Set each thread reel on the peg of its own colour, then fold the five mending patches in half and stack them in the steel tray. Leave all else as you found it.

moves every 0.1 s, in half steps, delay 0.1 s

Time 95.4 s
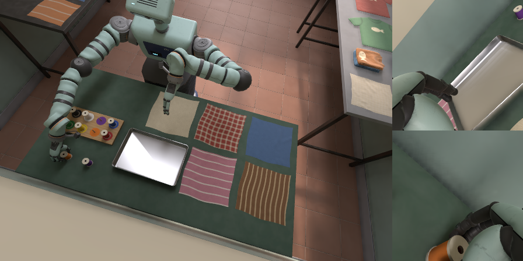C565 R358733319500600500455500411029t513518605i518559605m504559605e378681414 L485684369500600500526500597081t513510603i518411604m503411605e563659389

Rt500499500i500495500m500499500
Rt500503499i500498499m500499499
Rt501511498i500495499m500497499
Rt501517496i499493498m500495499
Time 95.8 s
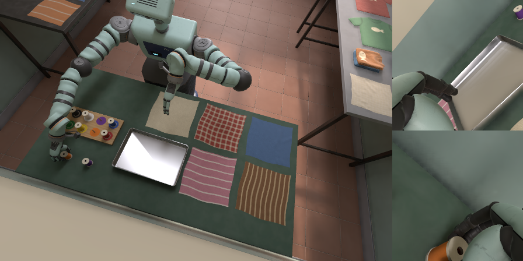C565 R358733319500600500455500411026t513518605i518556605m504557605e378681414 L485684369500600500526500597081t513510603i518411604m503411605e563659389

hold
Ri499491498m500493498
hold
Ri500490497
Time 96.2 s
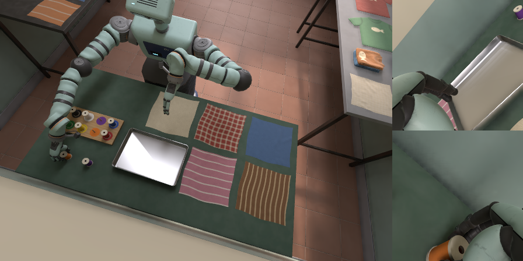C565 R358733319500600500455500411024t513520604i517556606m503557606e378681414 L485684369500600500526500597081t513510603i518411604m503411605e563659389

hold
hold
hold
R501480508
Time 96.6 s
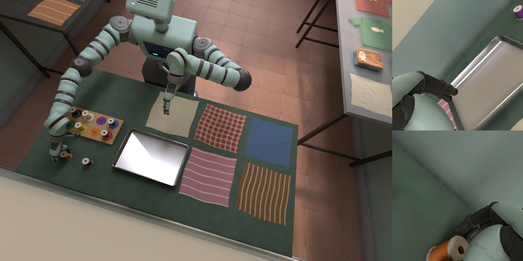C565 R358733319500600500455500411024t513520604i518555605m503557606e378681414 L485684369500600500526500597081t513510603i518411604m503411605e563659389

R503462508
R505450509
R504444512
R511436517
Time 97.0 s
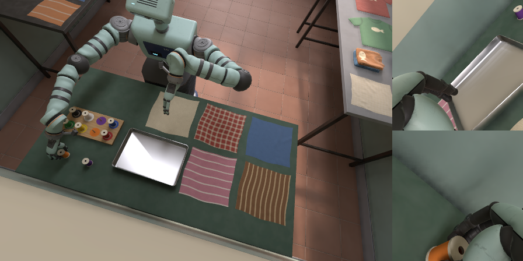C565 R359726320500600500455500411024t513520604i518555605m503557606e376677415 L484684369500600500526500597081t513510603i518411604m503411605e563659389

R518434528502496498500
R536442551502492498500
R554456573500490500500t501517495i499490497m501493497
R561476584500488498500
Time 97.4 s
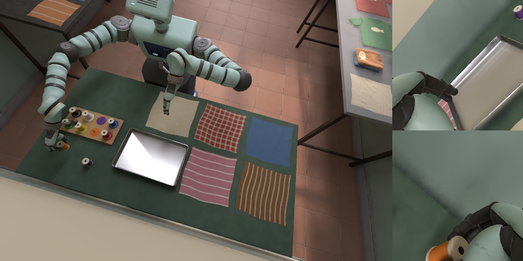C565 R365713327500600500458499409024t513520604i518555605m503557606e368667422 L485684369500600500526500597081t513510603i518411604m503411605e563659389

R562494586502488498500
R558506578504488497500t501517496
R551510567504490497500
R540514553502492498500
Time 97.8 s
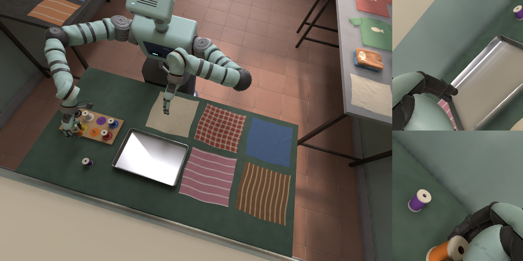C565 R378713345500600499466499406024t513520604i518555605m504557605e356660435 L484684369500600500526500597081t513510603i518411604m503411605e563659389

R532520540502494500500
R523524531502496500500
R516524524502496498500
R510514513
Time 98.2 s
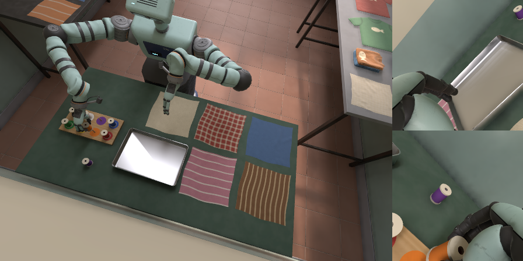C565 R384718353500600500470500405024t513520605i518555605m504557605e353660439 L484684369500600500526500597081t513510603i518411604m503411605e563659389

hold
hold
hold
R500500502
R498504500
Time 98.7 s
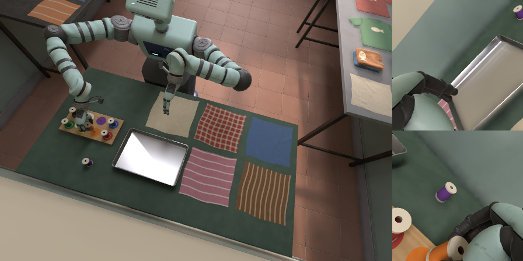C565 R385719353501600500471500404024t513520605i518555605m504557605e353661439 L484684369500600500526500597081t513510603i518411604m503411605e563659389

R498506498
R500508500
R500508502
R500508502
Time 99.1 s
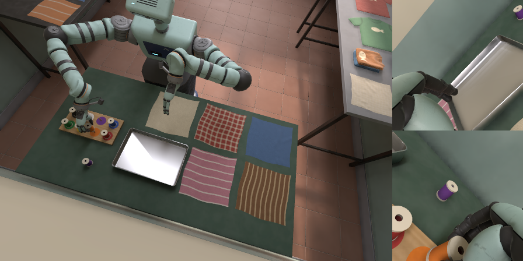C565 R384721353501600500471501404024t513520605i518555605m504557605e353662439 L484684369500600500526500597081t513510603i518411604m503411605e563659389

R500508502
R500508502
R502508502
R502506502
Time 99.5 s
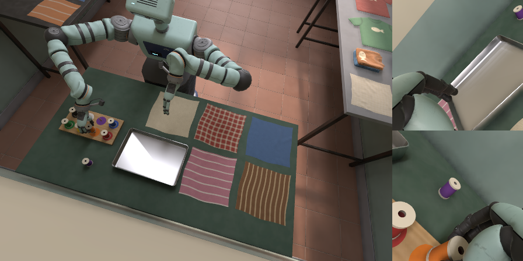C565 R384724353501600500471501404024t513520605i518555605m504557605e353663438 L484684369500600500526500597081t513510603i518411604m503411605e563659389

R500506502
R500508502
R501508504
R501508504
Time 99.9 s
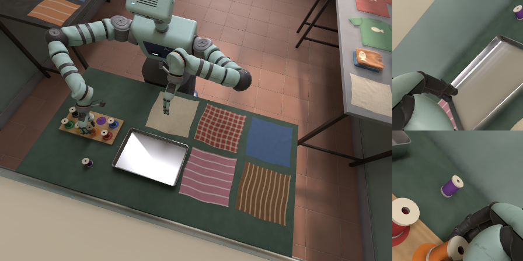C565 R384726353501600500471501404024t513520605i518555605m504557605e353664438 L484684369500600500526500597081t513510603i518411604m503411605e563659389

R500508502
R502508502
R500508502
R500508502
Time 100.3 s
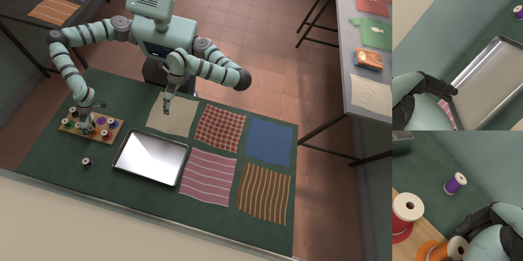C565 R384729353501600500471501404024t513520605i518555605m504557605e353666438 L484684369500600500526500597081t513510603i518411604m503411605e563659389

R500506502
hold
hold
hold
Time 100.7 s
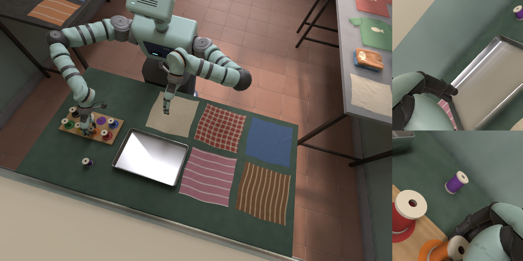C565 R384730353501600500471500404023t513520605i518555605m504556605e353666437 L485684369500600500526500597081t513510603i518411604m503411605e563659389

R500498502
hold
hold
R500498502
R500496502
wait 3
Rt500514497i500493498m500495499
Rt500505499i500497499m500498499
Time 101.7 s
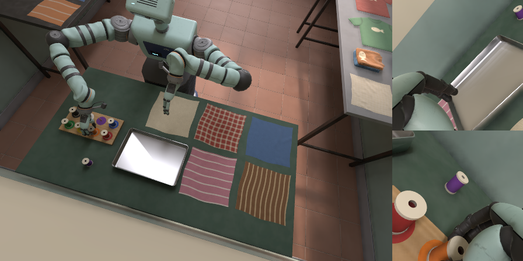C565 R385730353501600500471501404024t513520605i518555605m504556605e353666437 L484684369500600500526500597081t513510603i518411604m503411605e563659389

Rt500499500i500501500m500501500
Rt500499500
Rt500499500i500502500m500502500
Rt500498500i500502500m500502500
Rt500495500i500506500m500505500
Rt500492500i500510500m500508500
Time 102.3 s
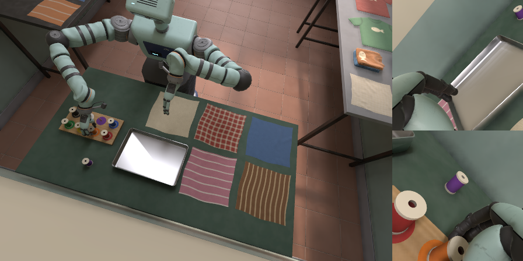C565 R384730353501600500471501404029t513517605i518558605m504559605e353666437 L484684369500600500526500597081t513510603i518411604m503411605e563659389

Rt500495500m500507500
hold
Rm500502500
hold
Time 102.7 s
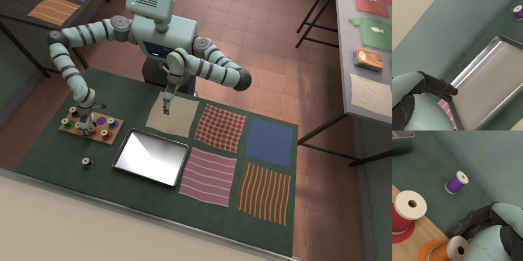C565 R384730353501600500471501404044t512511605i518567605m504567605e353666437 L484684369500600500526500597081t513510603i518411604m503411605e563659389

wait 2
R500484502
R500468502t500499500i500501500m500502500
R502456500
R503450491t500498500i500502500m500502500
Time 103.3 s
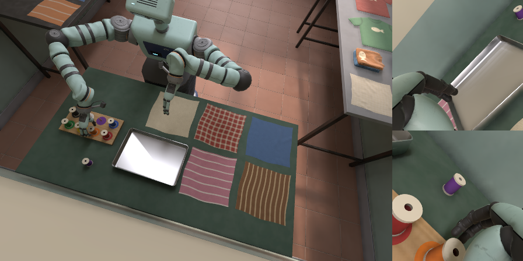C565 R384725353501600500471500404045t512510605i518568605m504568605e353663438 L484684369500600500526500597081t513510603i518411604m503411605e563659389

R502452459
R503460427500502502500i500502500m500501500
R506478406
R507494400
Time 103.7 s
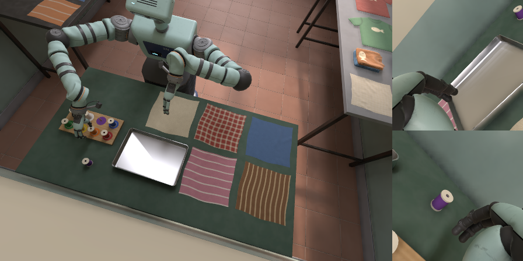C565 R385717344501600501470501404048t512509605i518570605m504570605e358662432 L484684369500600500526500597081t513510603i518411604m503411605e563659389

R506504404
R503508413496502503500
R504516431
R504524447
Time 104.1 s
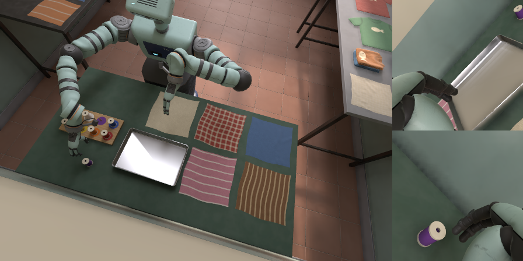C565 R385718322500600502470502405049t512509605i518570605m503570605e375668417 L484684369500600500526500597081t513510603i518411604m503411605e563659389

R502526461
R500524476
R500514490
R500506502
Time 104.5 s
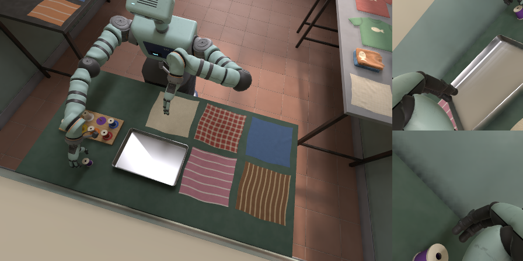C565 R386723312500600501470501405049t512509605i518570605m503570605e392676409 L485684369500600500526500597081t513510603i518411604m503411605e563659389

hold
hold
hold
hold
R500502510
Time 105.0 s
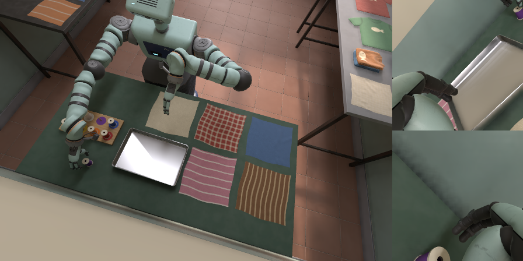C565 R386724311500600500469500405049t512509605i518570605m503570605e396678408 L485684369500600500526500597081t513510603i518411604m503411605e563659389

R500508510i500499500
R500516510t501505500i500496500m500498500
R502522510t500502500i500498500
R502524512500502500500t500504500i500497500
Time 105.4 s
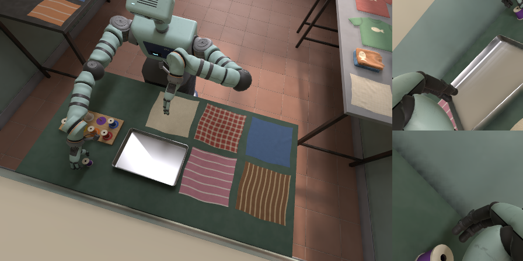C565 R386727311500600500469500405047t513510605i518569605m503570605e394679408 L485684369500600500526500597081t513510603i518411604m503411605e563659389

R502524512t500499500i500499500
R500518510t500499500m500499500
R499510508t500499500i500501500
R501504508
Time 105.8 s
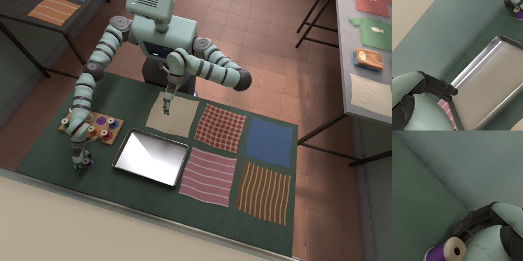C565 R386733312499600500469500405044t513511605i518567605m504568605e393682409 L485684369500600500526500597081t513510603i518411604m503411605e563659389

hold
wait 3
Rt500502500i500497500m500497500
Rt500505500i500495500m500495500
Rm500495500
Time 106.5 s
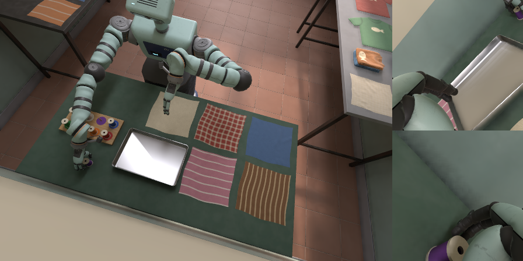C565 R386734312500600500469500405043t513511605i518567605m504567605e394682408 L485684369500600500526500597081t513510603i518411604m503411605e563659389

Rt500505500i500495500m500495500
Rt500505500i500495500m500495500
Rt500505500i500495500m500495500
Rt500505500i500495500m500495500
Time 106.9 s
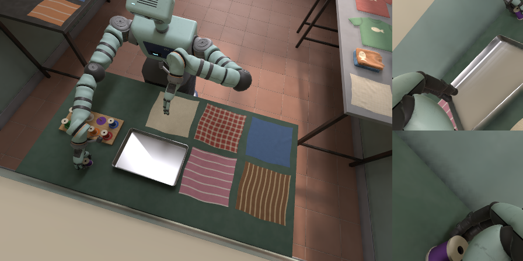C565 R386734312499600500469500405031t513517605i518561605m504560605e394682408 L485684369500600500526500597081t513510603i518411604m503411605e563659389

Rt500501500i500495500m500497500
Rt500504499i500499500m500499500
Rt501511498i499496499m500498499
Rt501517495i499492497m500496498
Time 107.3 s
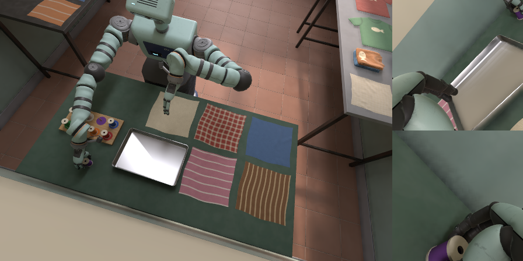C565 R386733312499600500469500405027t513518605i518557606m504558606e394682408 L485684369500600500526500597081t513510603i518411604m503411605e563659389

Rt501515496m500495498
Rt501511497i500493498
hold
hold
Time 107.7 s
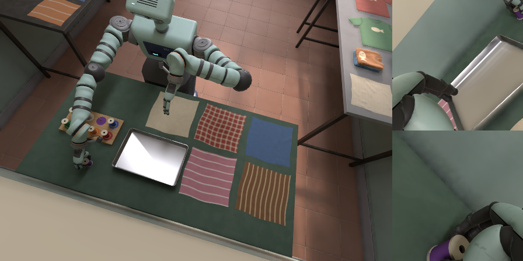C565 R386734312499600500469500405025t513521604i518557605m503558605e394682408 L485684369500600500526500597081t513510603i518411604m503411605e563659389

hold
R500480510
R500462510
R502452512
R502448514
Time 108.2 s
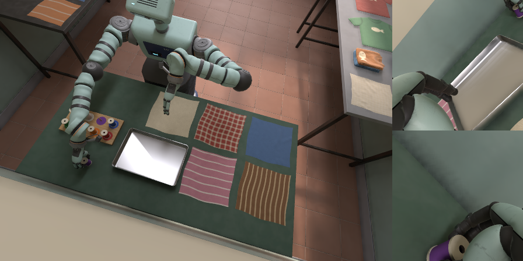C565 R386730312499600500469500405025t513521604i518557605m503558605e392680409 L485684369500600500526500597081t513510603i518411604m503411605e563659389

R502446516500500498500
R502444524
R502444550
R502446577500498500500t501512497
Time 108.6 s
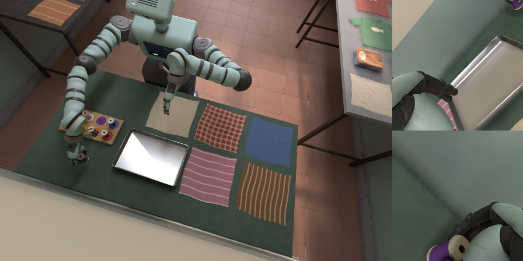C565 R386719314500600500468500405025t513521604i518557605m503558605e385672411 L485684369500600500526500597081t513510603i518411604m503411605e563659389

R505460596500496498500t501513497i499492498
R506478608t501515496i499491498m500494498
R505492611502496498500t501516496
R504500609
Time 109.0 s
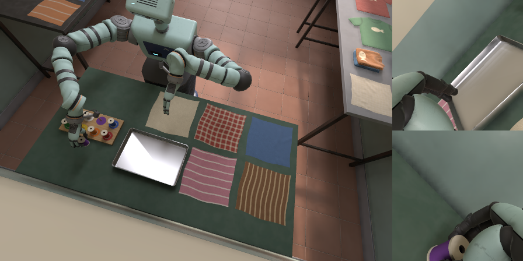C565 R387711334500600498470498405024t513521604i518557605m503558605e365660426 L485684369500600500526500597081t513510603i518411604m503411605e563659389

R505504602504498499500i500490497
R506504594504498499500
R504506580
R504510566502498500500
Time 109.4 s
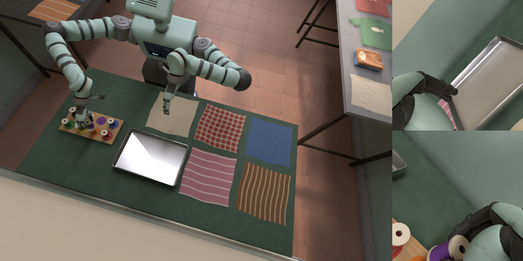C565 R388712356500600498472498404024t513521604i518557605m503558605e353656441 L484684369500600500526500597081t513510603i518411604m503411605e563659389

R504518554
R503524544
R501524534502498498500t501513497i499493498
R502522526t501510498i499494499m501495499
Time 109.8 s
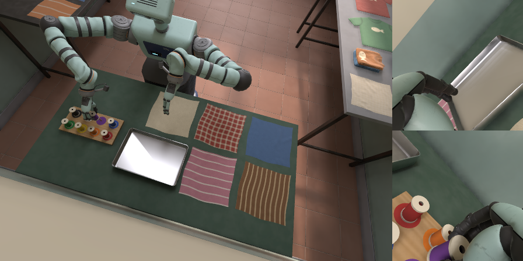C565 R389716368500600499473499404024t512521604i518557605m503558605e349656448 L484684369500600500526500597081t513510603i518411604m503411605e563659389

R502512516
hold
hold
hold
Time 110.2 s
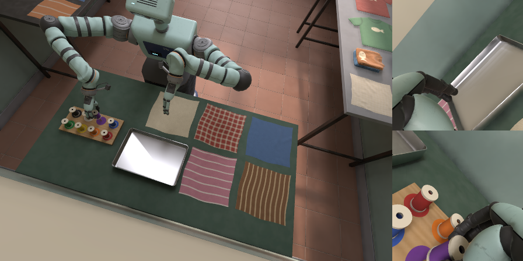C565 R389719371501600499473499404025t513520605i517557605m504558606e347658450 L484684369500600500526500597081t513510603i518411604m503411605e563659389

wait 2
R500500500
R501504496
R501506496
R500508500
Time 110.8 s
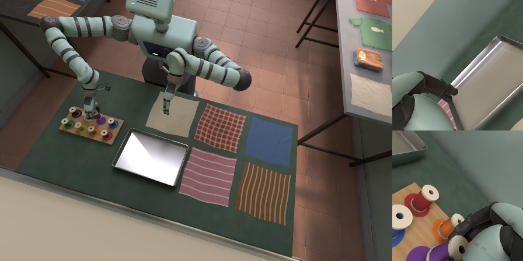C565 R389720371501600499474499404025t512520605i517557605m504558606e347658450 L484684369500600500526500597081t513510603i518411604m503411605e563659389

R500508502
R500508502
R500508502
R500508502
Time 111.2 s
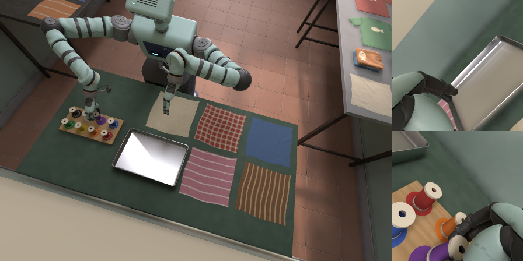C565 R389723370501600499474499404025t512520605i517557605m504558606e347659449 L484684369500600500526500597081t513510603i518411604m503411605e563659389

R500508502
R502508502
R502508502
R500508502
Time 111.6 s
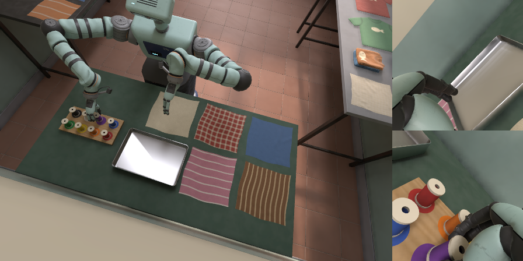C565 R389725370501600499473499404025t513520605i517557605m504558606e347660448 L484684369500600500526500597081t513510603i518411604m503411605e563659389

R500508502
R500508502
R500508502
R500508502
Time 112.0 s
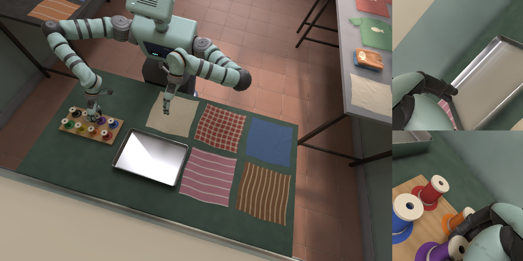C565 R389728370501600499474499404025t513520605i517557605m504558606e347661448 L484684369500600500526500597081t513510603i518411604m503411605e563659389

R500506502
R500506502
R500506502
Rt501512497m500495498
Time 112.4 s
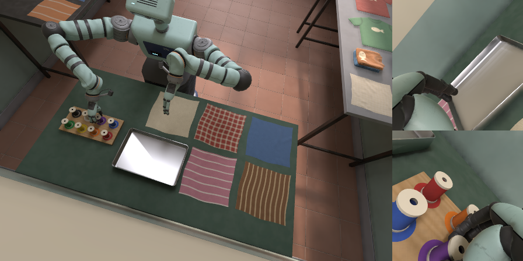C565 R389730370501600499474499404025t513520605i517557605m504558605e347663447 L484684369500600500526500597081t513510603i518411604m503411605e563659389

Rt501514497i500493498
R500498502t501516496i500491498m500494498
hold
hold
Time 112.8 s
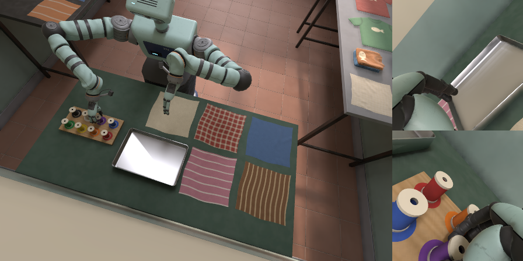C565 R389730370501600499474499404024t513520605i518556605m503557605e347663447 L484684369500600500526500597081t513510603i518411604m503411605e563659389

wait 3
Rt500508498i500496499m500497499
Rt500499500i500499500m500499500
Ri500501500m500501500
Rt500499500i500502500m500502500
Rt500499500i500503500m500503500
Rt500498500i500503500m500503500
Rt500492500i500509500m500508500
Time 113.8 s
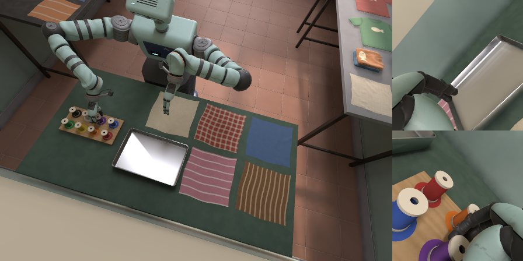C565 R389730370501600499473499404029t512518605i518559605m503560605e347663447 L484684369500600500526500597081t513510603i518411604m503411605e563659389

Rt500493500
hold
hold
hold
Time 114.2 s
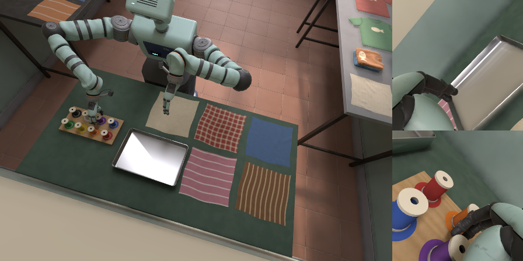C565 R389730370501600499474499404044t512511605i518567606m503567605e347663447 L484684369500600500526500597081t513510603i518411604m503411605e563659389

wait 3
R500486502
R500474502
R500462502
R500452502
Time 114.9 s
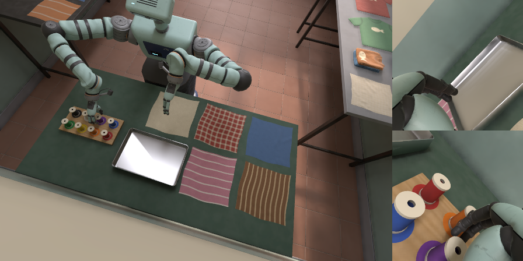C565 R389728370501600499473499404044t512511605i518568606m503567605e347662448 L484684369500600500526500597081t513510603i518411604m503411605e563659389

R502448502
R502450502
R500458502
R500470502
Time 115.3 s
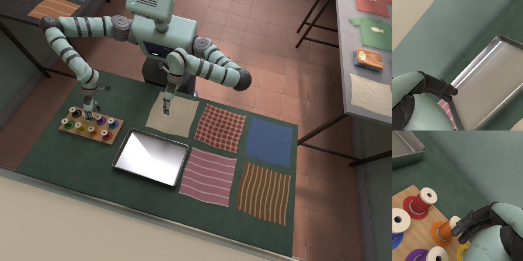C565 R389717370501600499474499404044t512511605i518568606m503567605e348657450 L484684369500600500526500597081t513510603i518411604m503411605e563659389

R500484502
R500494502
hold
hold
B500501500
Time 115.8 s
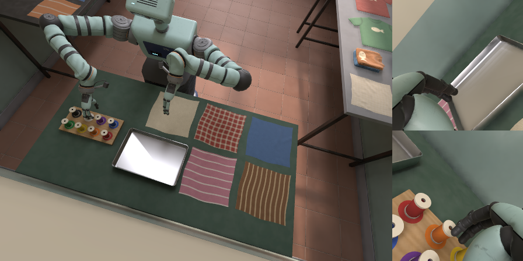C565 R389714370501600499473499404044t512511605i518568606m503567605e348656451 L484684369500600500526500597081t513510603i518411604m503411605e563659389

B498509500
B494522499
R510494502500500502500 B490536499
B487546499
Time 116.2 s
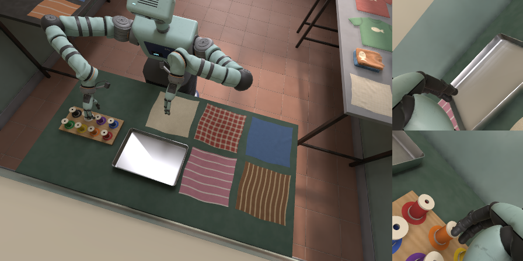C565 R392714370502600499473500404044t512511605i518568606m503567605e352656451 L487684369501600500526500597081t513510603i518411604m503411605e568659389

B486551498
B487549498
B489541499
B492529500
